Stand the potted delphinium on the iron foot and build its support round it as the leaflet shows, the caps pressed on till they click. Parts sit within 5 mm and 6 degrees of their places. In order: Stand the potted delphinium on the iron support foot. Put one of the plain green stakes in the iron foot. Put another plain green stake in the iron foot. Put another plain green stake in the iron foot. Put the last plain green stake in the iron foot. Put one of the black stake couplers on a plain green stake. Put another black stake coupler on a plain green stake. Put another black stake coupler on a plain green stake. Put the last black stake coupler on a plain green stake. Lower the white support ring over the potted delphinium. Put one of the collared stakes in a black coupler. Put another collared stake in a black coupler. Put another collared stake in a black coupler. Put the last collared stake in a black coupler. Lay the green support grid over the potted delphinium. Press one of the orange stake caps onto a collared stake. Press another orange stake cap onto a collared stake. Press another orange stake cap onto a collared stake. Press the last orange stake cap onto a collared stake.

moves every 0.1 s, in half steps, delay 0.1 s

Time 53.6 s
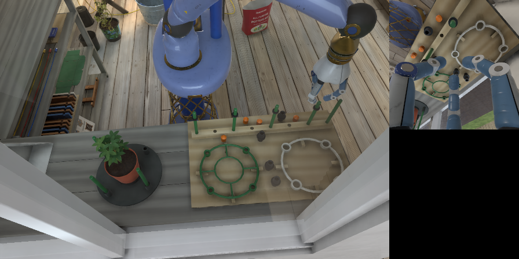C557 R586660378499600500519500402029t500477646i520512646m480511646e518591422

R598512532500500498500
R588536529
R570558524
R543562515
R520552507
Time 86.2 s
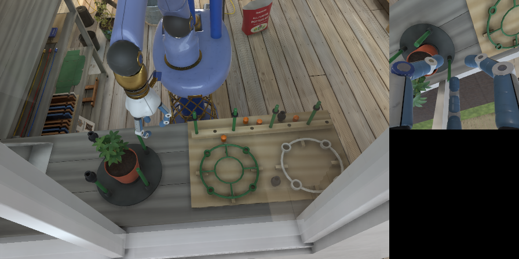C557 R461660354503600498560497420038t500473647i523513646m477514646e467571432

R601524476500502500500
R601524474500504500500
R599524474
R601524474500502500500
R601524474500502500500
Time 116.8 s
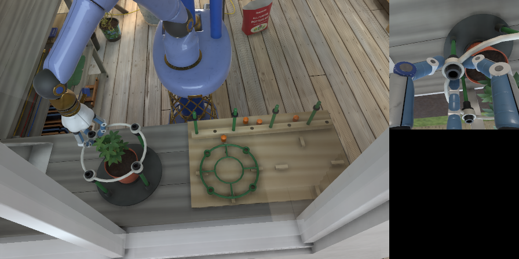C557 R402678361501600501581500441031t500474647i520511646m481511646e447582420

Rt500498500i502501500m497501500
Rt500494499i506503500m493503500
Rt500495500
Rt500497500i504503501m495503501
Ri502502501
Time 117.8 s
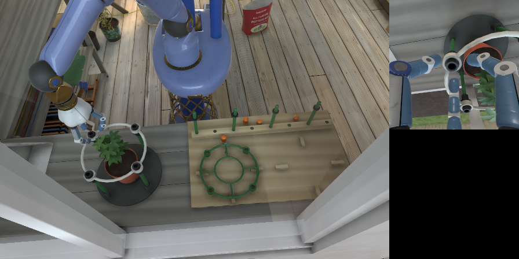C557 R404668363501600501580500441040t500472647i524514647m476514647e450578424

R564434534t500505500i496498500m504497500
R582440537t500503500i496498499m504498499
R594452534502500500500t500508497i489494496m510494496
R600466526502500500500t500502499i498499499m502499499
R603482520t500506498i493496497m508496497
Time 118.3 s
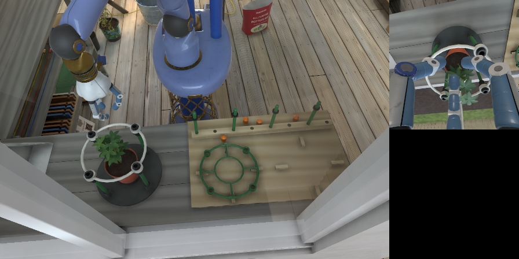C557 R426654371500600501580501441022t500480645i516509644m484509644e463569440

R607492515t500497502i504503502m496502502
R611498513
R611500511
R611502509500500500500
R611502509
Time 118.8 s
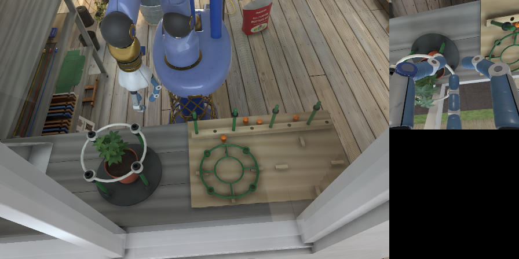C557 R455653375499600501580501440029t500477647i519512646m481511646e471566451

R611500511
R609500511
R609502509
R611502509
R611500511500500498500
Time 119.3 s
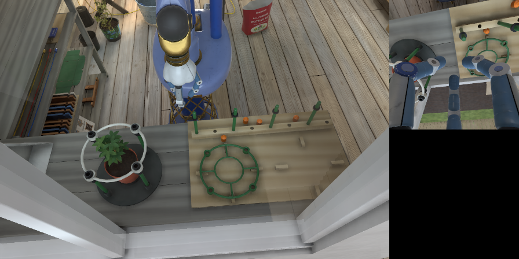C557 R485653378499600501580501440030t500477647i519512646m480511646e475565454

R609500511
R609502511
R609502509
R609500509
R609500509
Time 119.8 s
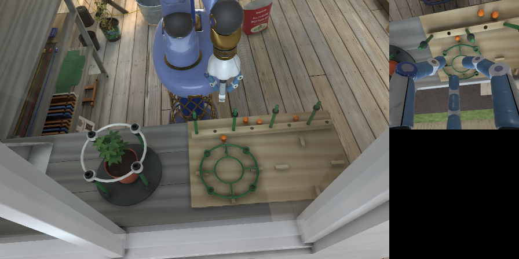C557 R515653381499600501580501440030t500477647i519512646m480511646e478566449

R607500509
R609500509498500498500
R609502509
R609504509
R611510507
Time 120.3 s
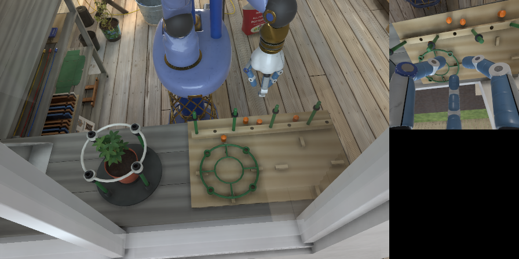C557 R544654384499600500580501440030t500477647i519512646m480511646e487570437

R607516505
R605524506
R604530504
R602538502
R600544502
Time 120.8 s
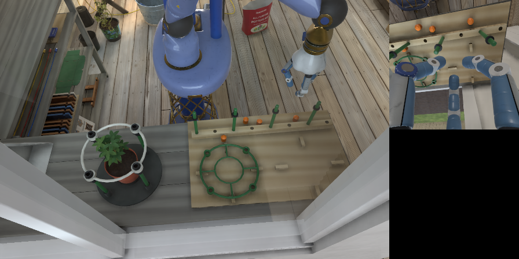C557 R573661385499600501580502440030t500477647i519512646m480511646e505581425

R594550500
R576554497498500496500
R548552497
R522536497
R506516498
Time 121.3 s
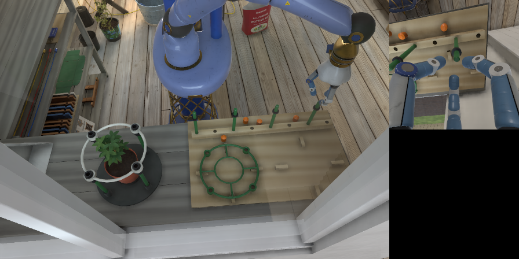C557 R590673386499600500580500440030t500477647i519512646m480511646e518593420

hold
hold
hold
hold
R502512500t500501500i500499500m501500500
R502526500t500504498i496497498m505497498
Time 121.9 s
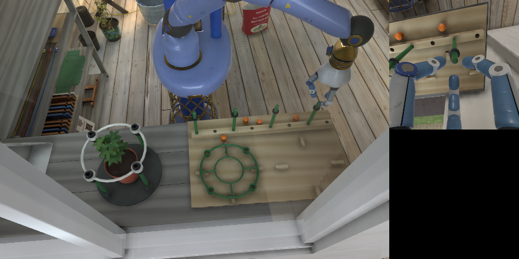C557 R590674385500600500580500440030t500477647i519512646m480511646e518593419

R502532498t500502500i499499500m502499500
R500530498t500502500i498499500m502499500
R500526500t500504499i495497498m504497498
R500520500t500503501i497499501m503498501
R500512500t500504501i498499501
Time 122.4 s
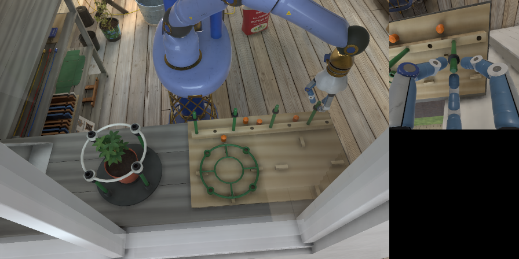C557 R590682385500600500580500440020t500481646i515509645m485509645e520595418

Rt500503501i499499502m502499502
Rt500505500i497498500m504498500
Rt500506500i496497500m505497500
Rt500506500i495497500m505497500
Rt500506500i496498500m505497500
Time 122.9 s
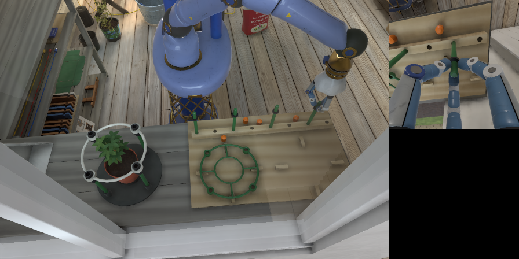C557 R590683385500600500580500440010t500488647i512507647m489506647e520595418

Rt500503498i496498498m504498498
R498500500t500507496i491495495m509495494
Rt500510493i486492491m514492490
Rt500511494i486492491
hold
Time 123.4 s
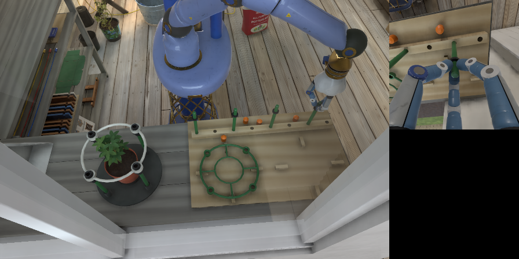C557 R590683385500600500580500440007t500490646i511506647m491505646e520595418

hold
R500478502
R498458500
R488446497
R473444492
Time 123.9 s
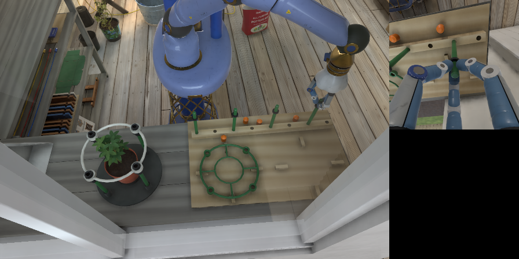C557 R590677385500600500580500441006t500490646i511506646m491505646e518592419

R449440483
R428436476
R414432473
R410436474
R406440474
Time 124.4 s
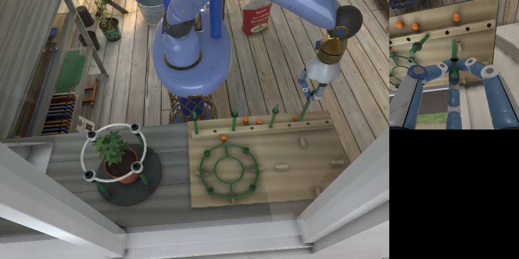C557 R573660380501600499580499440006t500490646i511506646m491505646e503581423

R402446476
R399452480
R395458483
R393466485
R393472487502500504500
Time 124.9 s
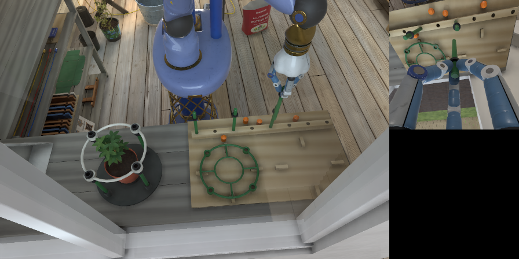C557 R546647374501600499580499440006t500490646i511506646m491505646e487572433

R391476489
R389480491
R387482493
R387482493
R389482491
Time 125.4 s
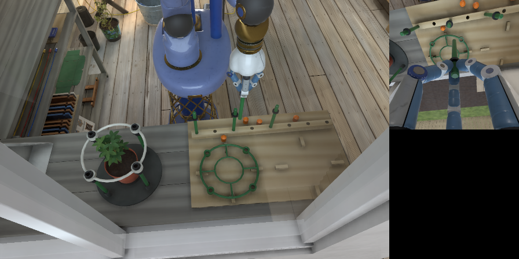C557 R517642371500600500580500440006t500490646i511506646m491505646e478567444

R387482491
R389482493
R391482493
R389482491
R389482491
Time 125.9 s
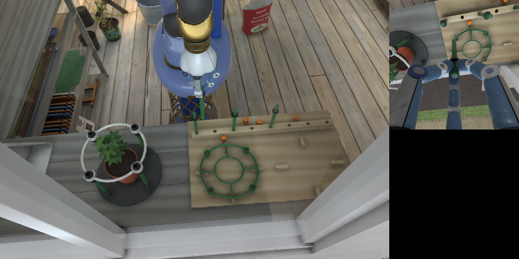C557 R487637369500600500580500440006t500490646i511506646m491505646e474566449

R389482491
R389482493
R389482491
R389482493
R389482491
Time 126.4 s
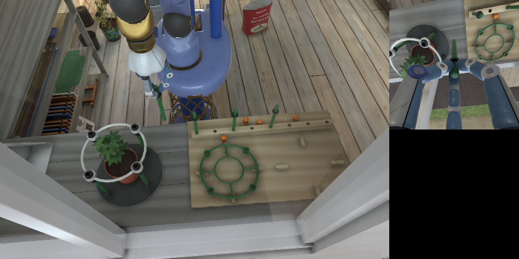C557 R456632367500600500580500440006t500490646i511506646m491505646e469566446

R391482493500500500500
R391484491
R389482491
R387482491
R389486493
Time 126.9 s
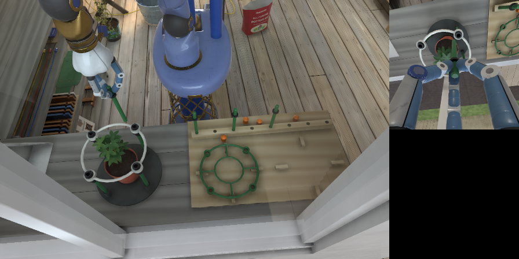C557 R426627364501600500580499441006t500490646i511506646m491505646e460570436

R393500491
R401516490t500510495m512491492
R431534490
R466544494
R492530499
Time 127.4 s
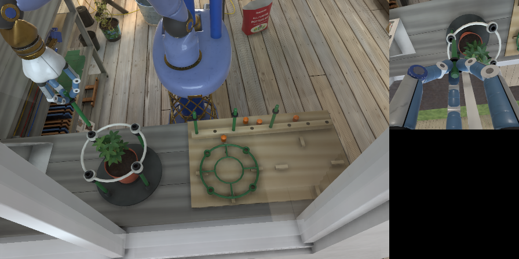C557 R402631362501600500580500441006t500490646i511506646m490505646e450576427

R500510498
hold
R500500500
R500502500
R498510498
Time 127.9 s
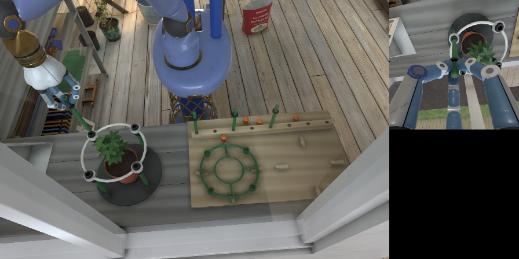C557 R402633362500600500580500441006t500490646i511506646m490505646e450576427

R498520496
R498522496
R500520498
R500524500
R500528500
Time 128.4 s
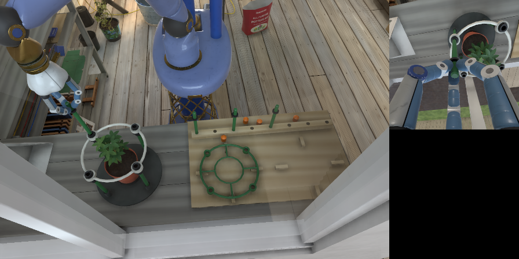C557 R401639361500600500580500441006t500490646i511506646m490505646e450577427

R500524500
R502518500
hold
hold
Rm513493492
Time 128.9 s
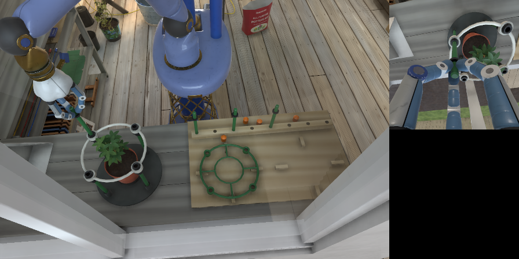C557 R401643361500600500580500441006t500490646i510506646m490505646e450577427

hold
Rt500509496i489494494m511494494
Rt500504498i495497497m505497497
R498504500t500499500i501500500m499500500
Rt500499500
Rt500498500i501501500m498500500
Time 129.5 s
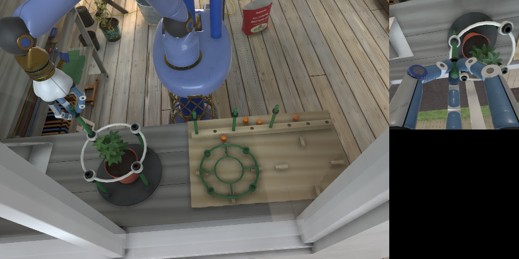C557 R401643361500600500580500441009t500488647i512506646m489506646e450577427

Rt500498500i501501500m498501500
Rt500495500i504502500m496502500
Rt500495500i504503500m496503500
Ri503502500
hold
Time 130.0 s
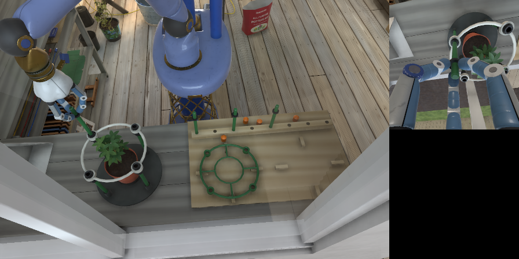C557 R401644361500600500580500441018t500483647i515509646m485508646e450577427

R500498500t500498500m499501500
R500482500t500495500i504502500m496503500
R502462500
R522454505
R549458509
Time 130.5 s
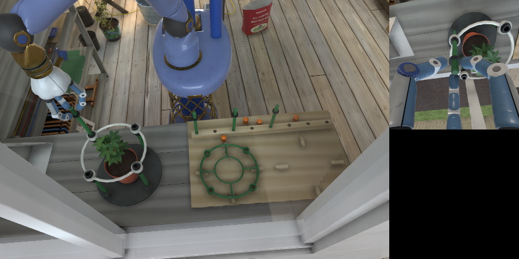C557 R402639361500600500580500441028t500478647i519511646m481511646e451576428

R577466513
R593476518
R602488522
R602498522
R604508522
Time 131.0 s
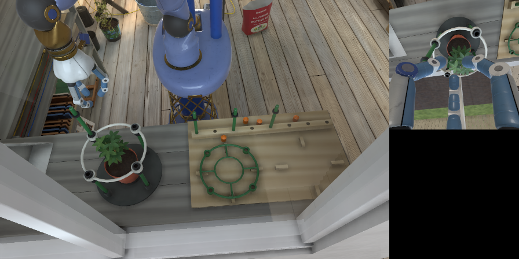C557 R424632365499600499580500441030t500477647i520511646m480511647e463569440

R602518522
R598530522
R596540524
R592546524
R588548523
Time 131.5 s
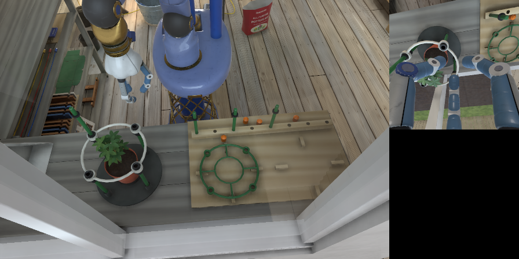C557 R451640372500600500580500440030t500477647i520511646m480511647e471566452

R586552523
R586556523
R579562521
R575568519
R567576516
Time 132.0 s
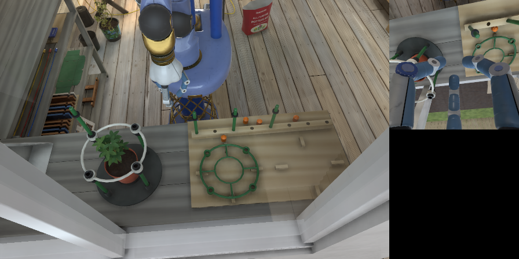C557 R474656378500600500580500440030t500477647i520511646m480511647e474565454

R557580514
R541572509
R520556505
R508532501
R502512502
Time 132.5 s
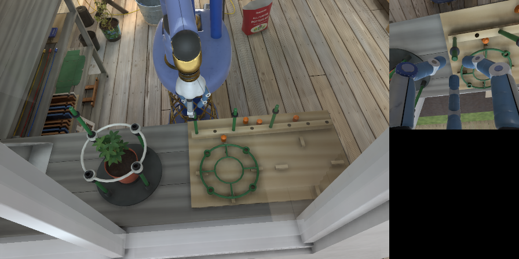C557 R485674381500600500580500440030t500477647i520511646m480511647e474566448

hold
hold
hold
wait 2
R502500500 B500499501
R506500500 B500497501
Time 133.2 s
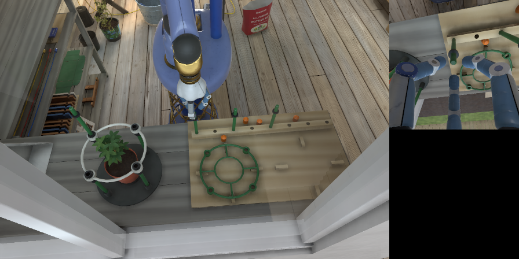C557 R485674381500600500580500440030t500477647i520511646m480511647e474566448

R510500499 B500495500
R514500501 B500493499
R518500501 B500491500
R520498501 B500489500
R524498501 B500488500
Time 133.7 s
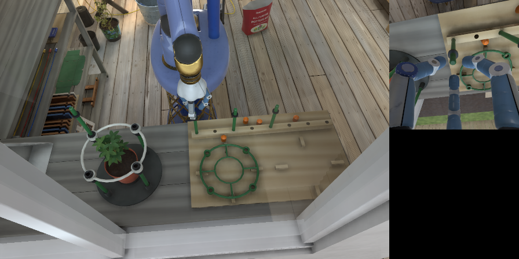C557 R486674381500600500580500440030t500477647i520511646m480511647e471566447

R526500502 B500487500
R530500502500498500500 B500486500
R528500502 B501485499
R532500502500500500500 B501484499
R532500502 B500484500
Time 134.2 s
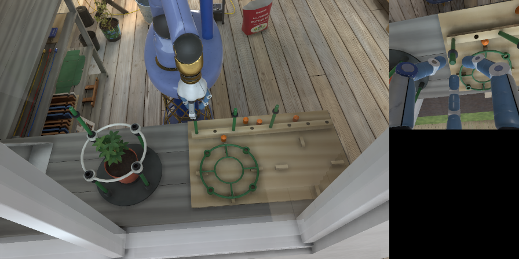C557 R486674381500600500581500441030t500477647i520511646m480511647e464567445

R534500502 B500484500
R532498502 B500484500
R532500500 B500484500
R530500502 B500484499
R530500502 B500485499
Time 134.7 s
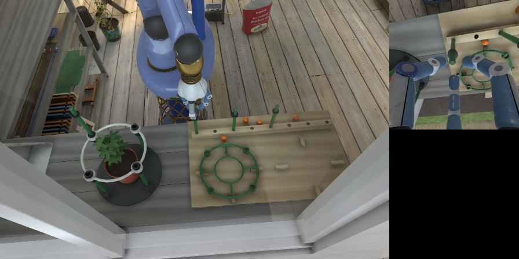C557 R486674381500600500580500441030t500477647i520511646m480511647e457567443

R528500502 B500486500
R526500502 B500487500
R522498503 B500489500
R520498501 B500490500
R518500501 B500491500
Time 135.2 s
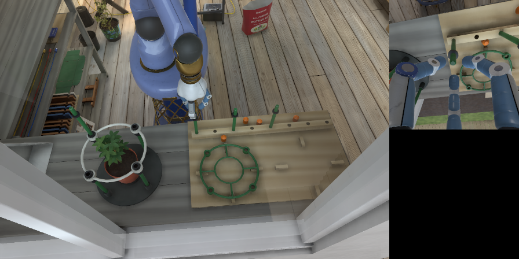C557 R486674381500600500580500440030t500477647i520511646m480511647e452568441

R512500501 B500493500
R508500499 B501495500
R508500499
hold
hold
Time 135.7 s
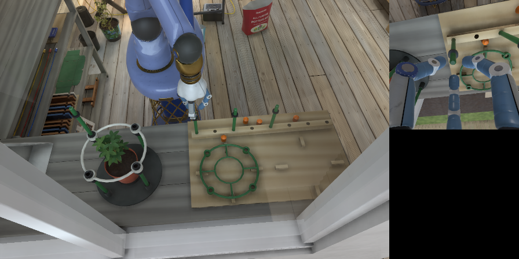C557 R486674380500600500580500441030t500477647i520511646m480511647e450568439

hold
hold
R496512498t500503500i497499500m503498500
R494524498t500503499i497499499m503498499
R496528498t500507498i492496497m508495497
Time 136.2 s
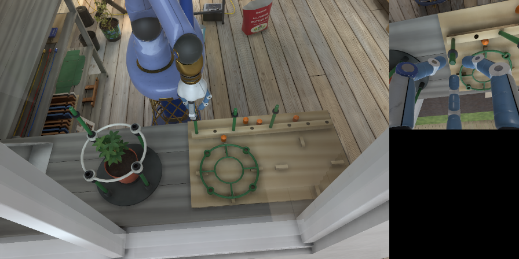C557 R485676380500600500580500441027t500479647i519511646m481511647e451568438

R498526500t500504500i497498500m503498500
R500524500t500503501i498499501m502499501
R500520500t500503501i499499502m501499502
R500512500t500504501i497498501m503498501
Rt500505500i496498500m504498500
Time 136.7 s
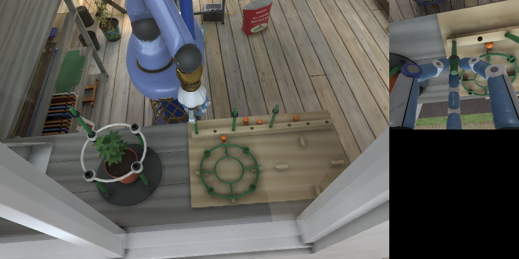C557 R485683380500600500580500441016t500485647i514508647m486508647e451569435

Rt500505500i495497500m505497500
Rt500506500i495497500m505497500
R500496500t500502499i498499499m502499499
R500478500t500505496i493496495m507496495
R498460498t500509494i488493492m512493492
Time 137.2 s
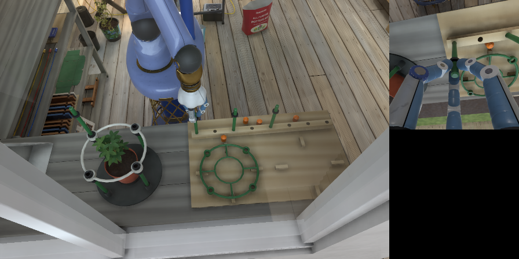C557 R485682380500600500580500441009t500489648i511507647m489506648e451569436

R491450491t500511494i486492491m514492491
R483446481
R467440460
R452436443i488493493
R444434435
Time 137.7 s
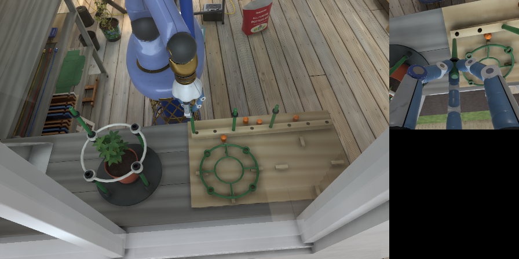C557 R480667374500600500581500441006t500490646i510506646m490506646e448568440

R442432434
R440432434
R438434434
R438436436
R434434436
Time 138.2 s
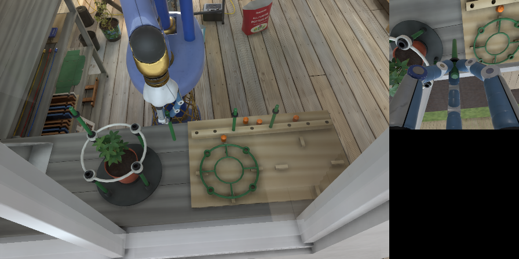C557 R464649356500600500581500441006t500490646i510506646m490506646e445570433

R432436438
R430438440
R426438443
R422442445
R416448445
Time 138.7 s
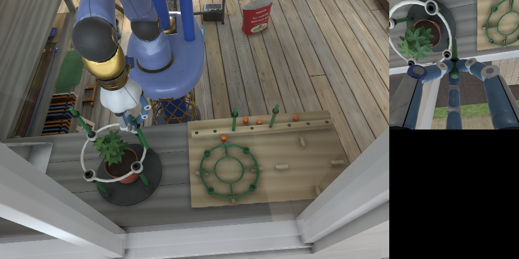C557 R446632340500600500581500441006t500490646i510506646m490506646e440576420

R410458448
R403478454
R397496461500502500500
R396518467
R402536474
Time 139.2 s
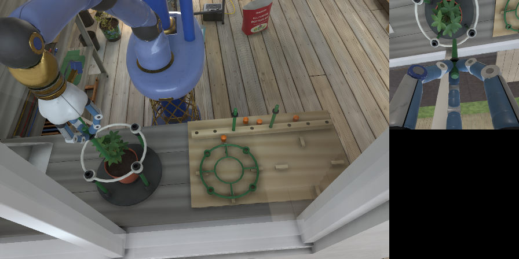C557 R420625328501600500580500441006t500490646i510506646m490506646e430590403

R427542485
R456540495
R480526499
hold
hold
